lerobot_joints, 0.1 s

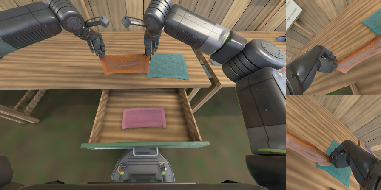R joints 103 18 -78 83 59 -86 61, 618 -25 967, 1 0 -100, 100 3 1, 0, tips 16 36 125, 22 52 126, 4 51 126, -12 47 122, -27 49 110. L joints 117 44 -99 93 74 -71 54, 612 217 966, 0 0 -100, -100 -3 0, 2, tips 15 -36 125, 23 -53 125, 4 -53 126, -12 -47 122, -28 -49 110. Torso joints 191. Base. Head 0 47. Camera 147 1 1262, 56 0 -83, 0 -100 0
{"right_j1.pos": 102.8, "right_j2.pos": 17.7, "right_j3.pos": -77.9, "right_j4.pos": 82.5, "right_j5.pos": 59.2, "right_j6.pos": -85.7, "right_j7.pos": 61.1, "right_grip.pos": 0, "right_thumb_x.pos": 15.6, "right_thumb_y.pos": 36.5, "right_thumb_z.pos": 124.5, "right_index_x.pos": 21.9, "right_index_y.pos": 51.8, "right_index_z.pos": 126.1, "right_middle_x.pos": 3.7, "right_middle_y.pos": 50.9, "right_middle_z.pos": 125.6, "right_ring_x.pos": -12.4, "right_ring_y.pos": 47.2, "right_ring_z.pos": 121.9, "right_little_x.pos": -27.0, "right_little_y.pos": 49.1, "right_little_z.pos": 109.6, "left_j1.pos": 117.3, "left_j2.pos": 44.5, "left_j3.pos": -98.7, "left_j4.pos": 93.1, "left_j5.pos": 74.2, "left_j6.pos": -70.6, "left_j7.pos": 54.2, "left_grip.pos": 2, "left_thumb_x.pos": 15.3, "left_thumb_y.pos": -36.4, "left_thumb_z.pos": 124.9, "left_index_x.pos": 22.7, "left_index_y.pos": -52.9, "left_index_z.pos": 125.3, "left_middle_x.pos": 4.2, "left_middle_y.pos": -53.3, "left_middle_z.pos": 126.2, "left_ring_x.pos": -12.3, "left_ring_y.pos": -47.1, "left_ring_z.pos": 122.0, "left_little_x.pos": -28.0, "left_little_y.pos": -49.1, "left_little_z.pos": 109.5, "t1.pos": 191.0, "forward.pos": 0.0, "left.pos": 0.0, "turn_left.pos": 0.0, "pan.pos": -0.1, "tilt.pos": 47.1}

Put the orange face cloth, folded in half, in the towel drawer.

{"right_j1.pos": 102.2, "right_j2.pos": 22.3, "right_j3.pos": -77.1, "right_j4.pos": 89.9, "right_j5.pos": 59.7, "right_j6.pos": -87.8, "right_j7.pos": 63.2, "right_grip.pos": 0, "right_thumb_x.pos": 20.6, "right_thumb_y.pos": 77.2, "right_thumb_z.pos": 102.5, "right_index_x.pos": 18.6, "right_index_y.pos": 26.4, "right_index_z.pos": 113.6, "right_middle_x.pos": 5.1, "right_middle_y.pos": 39.3, "right_middle_z.pos": 119.1, "right_ring_x.pos": -12.4, "right_ring_y.pos": 47.9, "right_ring_z.pos": 121.9, "right_little_x.pos": -27.5, "right_little_y.pos": 49.6, "right_little_z.pos": 109.5, "left_j1.pos": 117.7, "left_j2.pos": 44.9, "left_j3.pos": -98.3, "left_j4.pos": 99.0, "left_j5.pos": 72.6, "left_j6.pos": -72.1, "left_j7.pos": 59.2, "left_grip.pos": 0, "left_thumb_x.pos": 20.4, "left_thumb_y.pos": -77.7, "left_thumb_z.pos": 102.2, "left_index_x.pos": 19.3, "left_index_y.pos": -33.3, "left_index_z.pos": 115.7, "left_middle_x.pos": 4.7, "left_middle_y.pos": -41.1, "left_middle_z.pos": 119.8, "left_ring_x.pos": -12.3, "left_ring_y.pos": -46.9, "left_ring_z.pos": 121.9, "left_little_x.pos": -27.9, "left_little_y.pos": -49.4, "left_little_z.pos": 109.5, "t1.pos": 191.0, "forward.pos": 0.0, "left.pos": 0.0, "turn_left.pos": 0.0, "pan.pos": 0.0, "tilt.pos": 47.1}
